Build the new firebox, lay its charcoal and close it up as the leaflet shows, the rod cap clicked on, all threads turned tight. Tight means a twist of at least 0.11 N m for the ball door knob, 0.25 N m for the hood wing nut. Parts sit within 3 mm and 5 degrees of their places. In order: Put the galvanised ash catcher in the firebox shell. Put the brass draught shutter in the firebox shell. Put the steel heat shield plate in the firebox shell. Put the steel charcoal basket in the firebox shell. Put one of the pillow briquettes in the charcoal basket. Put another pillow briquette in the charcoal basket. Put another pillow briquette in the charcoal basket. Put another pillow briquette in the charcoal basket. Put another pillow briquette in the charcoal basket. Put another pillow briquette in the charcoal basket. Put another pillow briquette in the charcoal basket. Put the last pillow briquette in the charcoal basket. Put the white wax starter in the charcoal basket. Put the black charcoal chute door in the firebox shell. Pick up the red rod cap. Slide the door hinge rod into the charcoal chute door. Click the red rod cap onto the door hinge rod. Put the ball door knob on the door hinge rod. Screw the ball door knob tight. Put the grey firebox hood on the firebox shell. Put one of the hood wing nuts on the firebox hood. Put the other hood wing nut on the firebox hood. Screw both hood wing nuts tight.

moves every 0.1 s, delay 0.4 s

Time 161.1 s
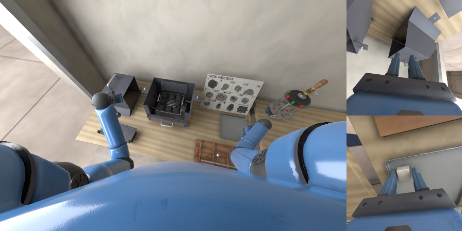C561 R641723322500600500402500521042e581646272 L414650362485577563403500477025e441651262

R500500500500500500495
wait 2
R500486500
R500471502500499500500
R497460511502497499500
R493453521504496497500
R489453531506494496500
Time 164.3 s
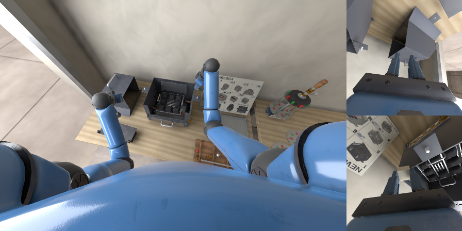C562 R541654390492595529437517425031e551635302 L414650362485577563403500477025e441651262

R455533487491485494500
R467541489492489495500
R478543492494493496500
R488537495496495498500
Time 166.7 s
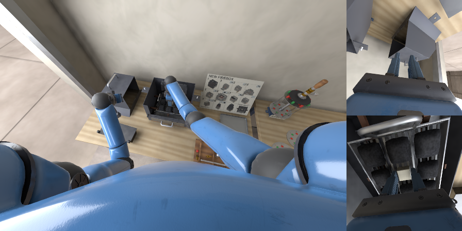C562 R497693382500600500478500402037e528625309 L414650362485577563403500477025e441651261

R530464501506509502500
R543466501510512503500
R549466500513511504500
R549465499515509504500
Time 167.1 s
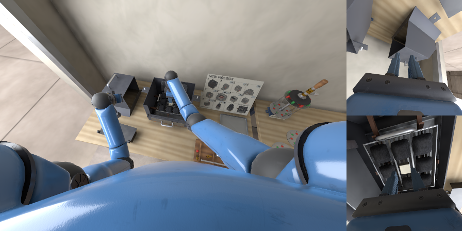C562 R499681382499600502475502403037e530627308 L414650362485577563403500477025e441651262

R545463498515507504500
R540463497515506503500
R532469496513504502500
R522478496509502501500
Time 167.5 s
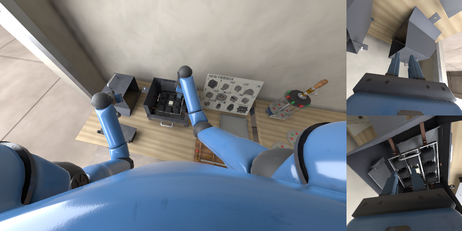C562 R517665382495598519460516410037e539635300 L414650362485577563403500477025e441651261

R512489498
R504497500501500499500
hold
hold
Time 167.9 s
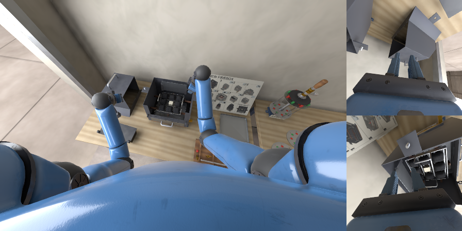C561 R533650381493591540452532418037e547641293 L414650362485577563403500477025e441651262

hold
hold
B498501497
B492506490
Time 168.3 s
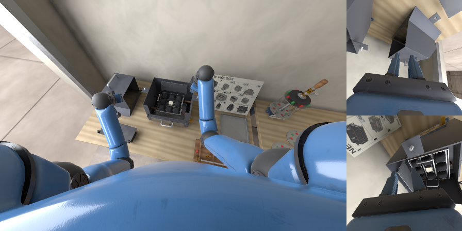C562 R535649381494591542452534419037e548642291 L414650362485577563403500477025e441651261

B483513479
B474519468
R498496495501500500500 B467524460
B463529454
B461531449
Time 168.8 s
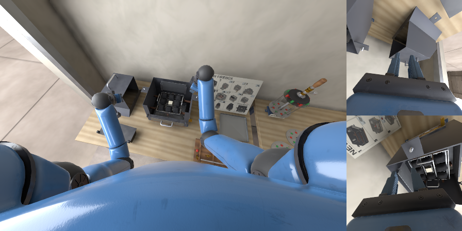C562 R535649380494591542452534419037e547642291 L414650361485577562403500477025e441650261

B460531448
B461530450
B465528454
B470524460
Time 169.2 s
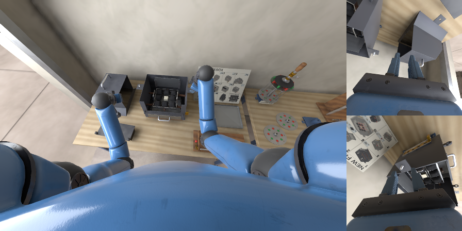C561 R535649381494591542452534419037e548642292 L414650362485577563403500477025e441651262

B476518469
R500501502 B484512479
B493505490
hold
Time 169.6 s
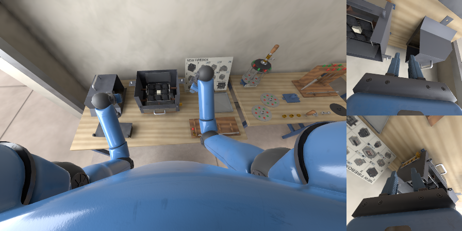C561 R535649381494590542452534419037e548642292 L414650362485577563403500477025e441651262

hold
hold
hold
hold
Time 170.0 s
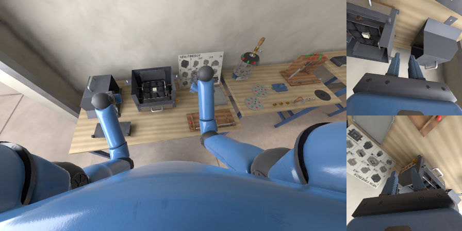C561 R535648381494590542452535419037e549642293 L414650362485576563403500477025e442651263

hold
hold
hold
L493503492503500495500
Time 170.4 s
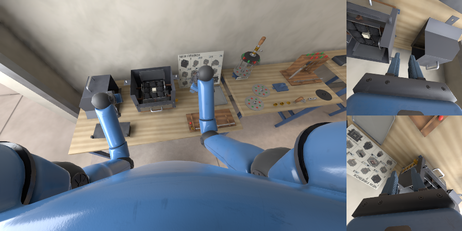C562 R535649380494591542452534419037e548642291 L414650361485577562403500477025e441650261

L485506481506499489500
L479509472509498484500
L475511466511498481500
L474515465512497479500
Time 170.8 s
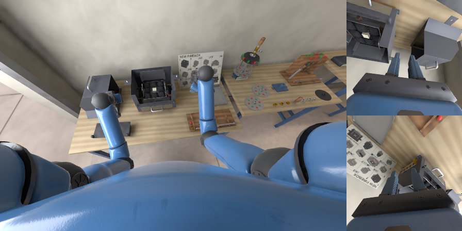C561 R535649381494590542452534419037e548642292 L414650362485577563403500477025e441651262

L476520467512495478500
L477526470511494477500
L478531472510493478500
L478536473510493478500
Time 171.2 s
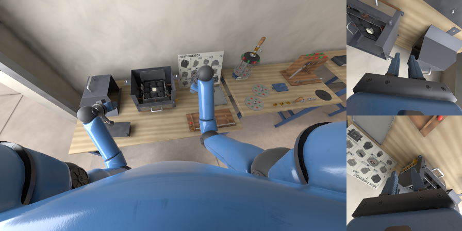C561 R535649381494591542452534419037e548642292 L405654350501570572406525477025e442652249

L479539474510493478500
L482541474510492478500
L484542475510491479500
L487542476510490479500
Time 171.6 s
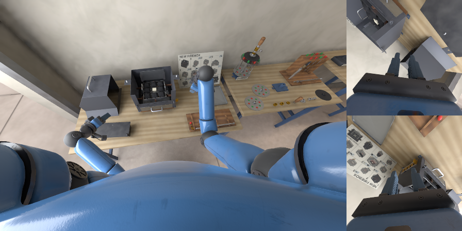C562 R535649381494591542452534419037e548642291 L394665336515553583423559476025e448653241

L490541476511489480500
L493541477511488481500
L495540480511488482500
L499536485510488483500
